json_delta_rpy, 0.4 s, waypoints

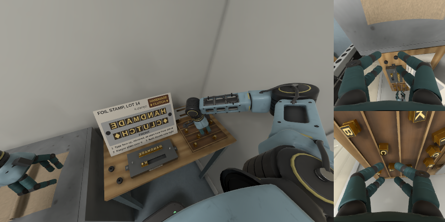R 359 -415 919, -13 -45 -88, 96 -29 0, 21, tips 19 -19 131, 19 18 131, -19 19 131, -19 -19 131. L 420 263 1019, -8 -28 -96, 96 -27 0, 33, tips 19 25 131, 19 -24 131, -19 -24 131, -19 24 131. Base. Head -28 45. Camera 125 -39 1454, 62 -34 -71, -48 -88 0

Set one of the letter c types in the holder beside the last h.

{"right": {"position": {"x": -4.4, "y": 18.8, "z": -0.3}, "rotation": {"roll": 0.0, "pitch": 0.1, "yaw": -0.8}, "grip": 0.18, "index": {"index_x": 0.0, "index_y": -0.8, "index_z": 0.0}, "middle": {"middle_x": 0.0, "middle_y": 0.1, "middle_z": -0.1}, "ring": {"ring_x": 0.0, "ring_y": 0.5, "ring_z": 0.2}}, "left": {"position": {"x": 0.1, "y": 0.3, "z": -0.1}, "rotation": {"roll": -0.1, "pitch": 0.0, "yaw": 0.0}, "grip": 0.29, "thumb": {"thumb_x": 0.0, "thumb_y": -0.7, "thumb_z": -0.4}, "index": {"index_x": 0.0, "index_y": 0.4, "index_z": 0.3}, "middle": {"middle_x": 0.0, "middle_y": 0.4, "middle_z": 0.3}, "ring": {"ring_x": 0.0, "ring_y": 0.0, "ring_z": 0.3}}}
